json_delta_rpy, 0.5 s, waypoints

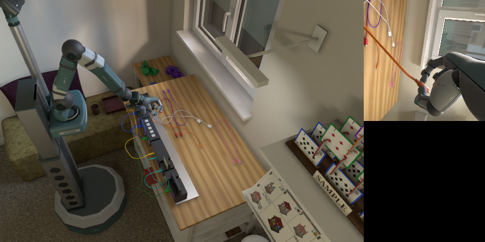R 575 -126 1129, 45 -63 -63, 83 55 5, 0, tips 18 35 107, 23 54 108, 6 45 62. Base. Camera 328 -1234 2351, 21 63 -75, 96 -28 4

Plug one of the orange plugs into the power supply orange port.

{"arm": {"position": {"x": -2.2, "y": -0.2, "z": 1.4}, "rotation": {"roll": 0.0, "pitch": -0.1, "yaw": 0.0}, "thumb": {"thumb_x": 1.9, "thumb_y": 9.1, "thumb_z": -4.1}, "index": {"index_x": -2.6, "index_y": -9.5, "index_z": -7.1}, "middle": {"middle_x": 0.0, "middle_y": 0.0, "middle_z": 0.1}}}
